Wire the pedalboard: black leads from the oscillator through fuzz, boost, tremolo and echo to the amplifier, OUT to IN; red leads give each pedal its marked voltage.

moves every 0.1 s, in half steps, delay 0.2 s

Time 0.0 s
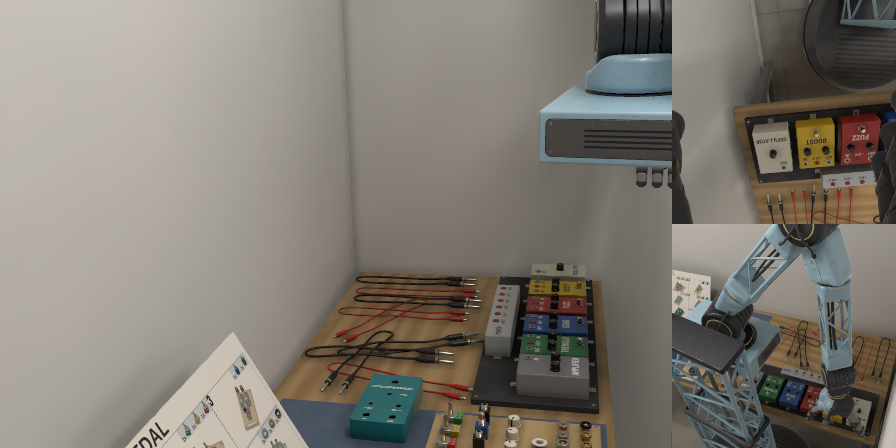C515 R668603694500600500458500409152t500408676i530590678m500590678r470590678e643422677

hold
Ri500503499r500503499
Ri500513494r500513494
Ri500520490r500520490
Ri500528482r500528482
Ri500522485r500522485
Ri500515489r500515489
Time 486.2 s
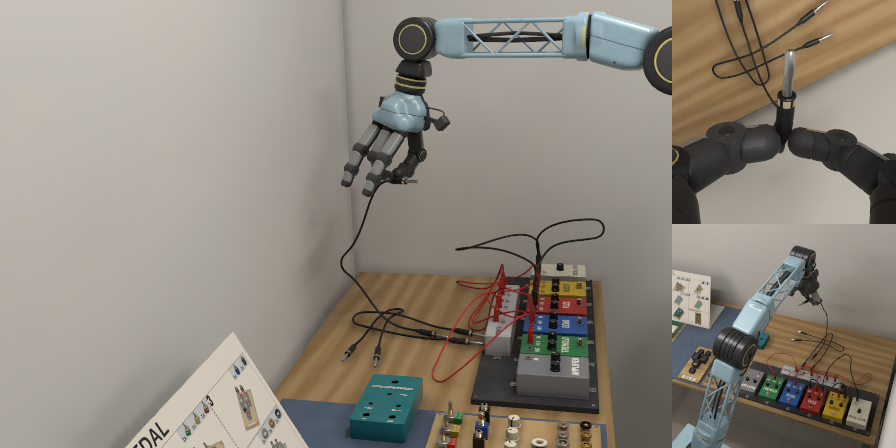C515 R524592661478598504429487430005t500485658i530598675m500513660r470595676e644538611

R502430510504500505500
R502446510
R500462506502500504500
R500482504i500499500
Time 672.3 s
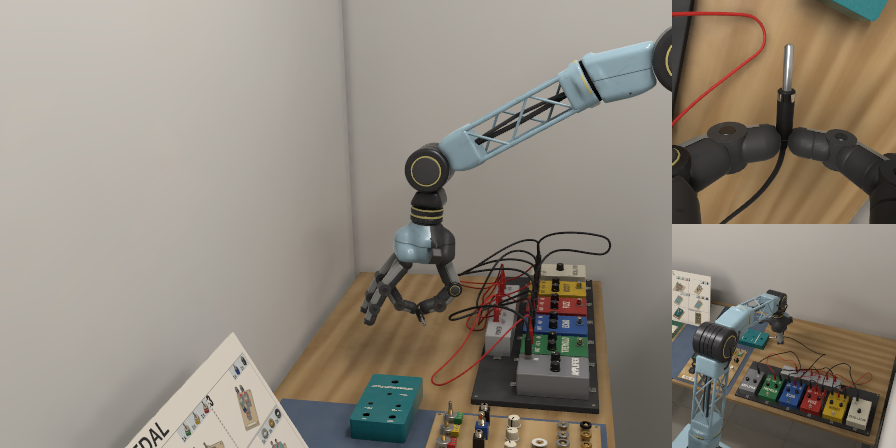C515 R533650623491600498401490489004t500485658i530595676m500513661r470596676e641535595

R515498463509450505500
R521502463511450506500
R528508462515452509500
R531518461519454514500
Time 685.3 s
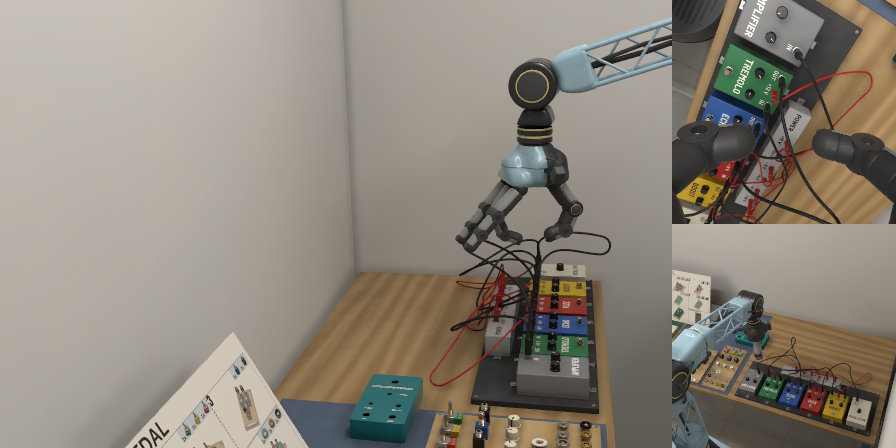C515 R582613611501600499401500487041t500467658i530625657m500531660r470621660e688520573

R438488565500562500500t500489515m500511515r500502498
R436488565501562502500t500490512m500511511
R438488565501562502500t500490507m500510506
R438488565501562502500t500490503m500510502
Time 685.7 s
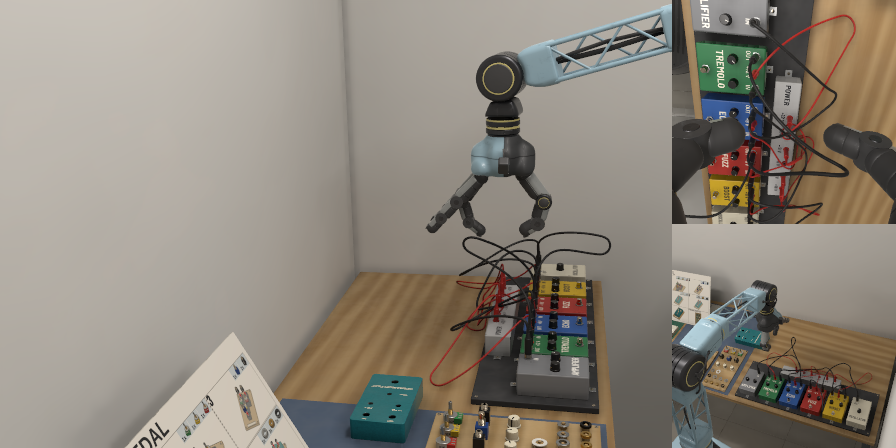C515 R570611623501600498404501529063t500457668i530625657m500543672r470623659e675522582

R439488567503562501500t500489501m500510501
R440488564502562499500t500491499m500508500
R442490559501558502500t500494499
R448490552501550502500
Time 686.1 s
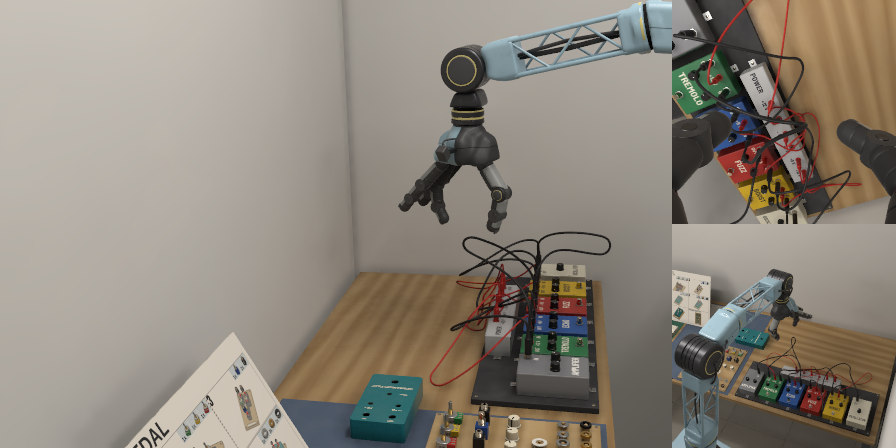C515 R556608638500600499428501570088t500444677i530625657m500555678r470623659e661526591

R462490539501540502500
R473496529501528502500t500499500
R487498516500514500500
hold
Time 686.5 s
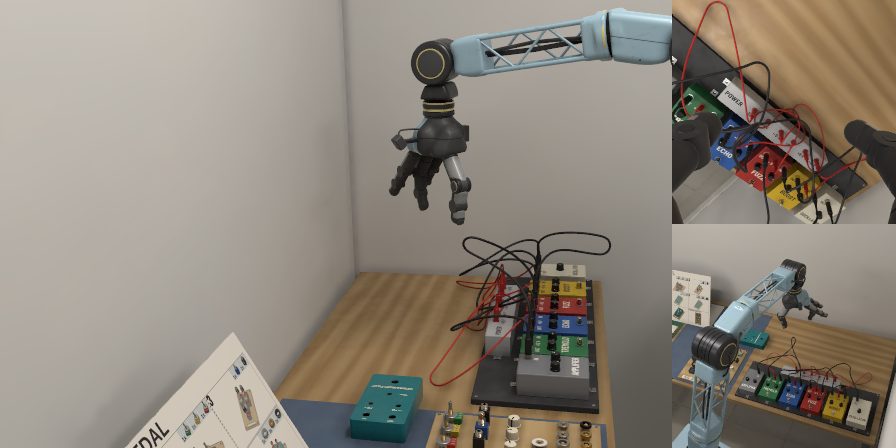C515 R545606649500600499460501592099t500438676i530625657m500560678r470623659e649532598

hold
hold
hold
hold
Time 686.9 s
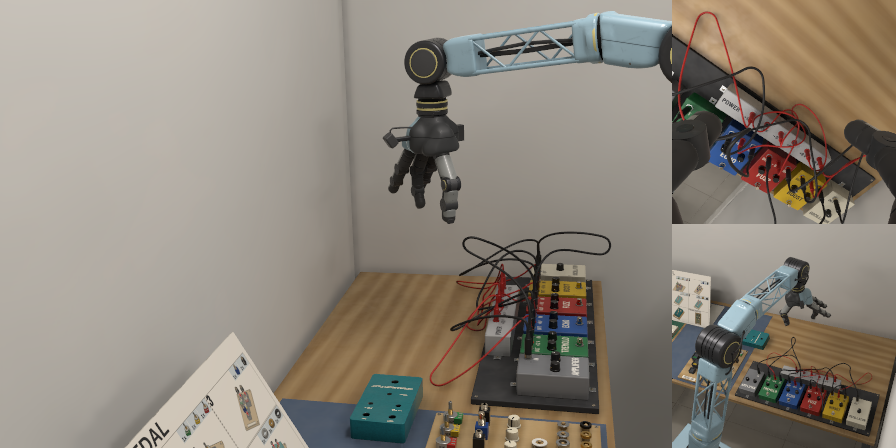C515 R543605651500600499466501594099t500438676i530625657m500560678r470623659e646533599

hold
hold
hold
hold
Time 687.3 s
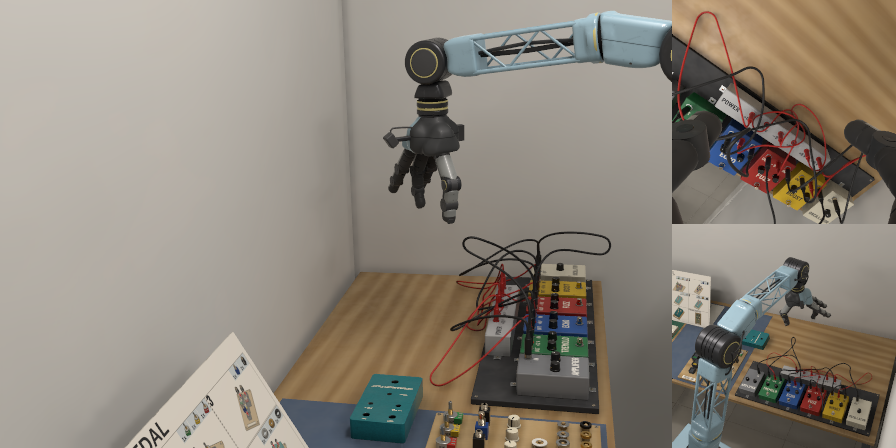C515 R543606651500600499466501594099t500438676i530625657m500560678r470623659e646533599

hold
hold
hold
hold
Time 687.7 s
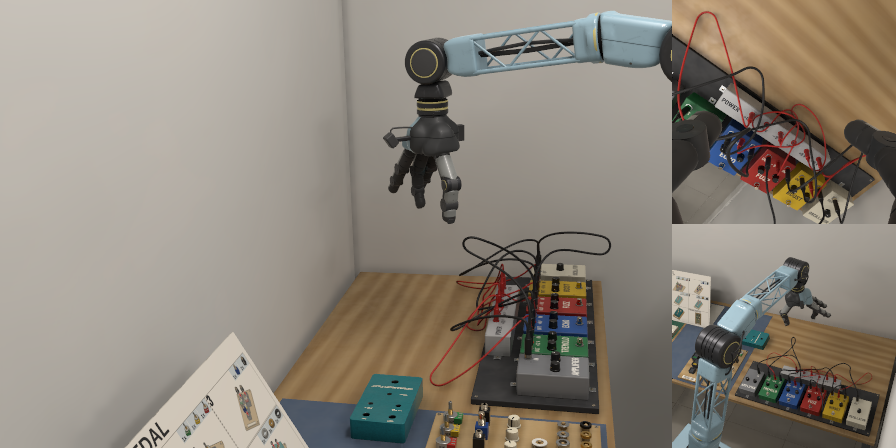C515 R543606651500600499466501594099t500438676i530625657m500560678r470623659e646533599

done
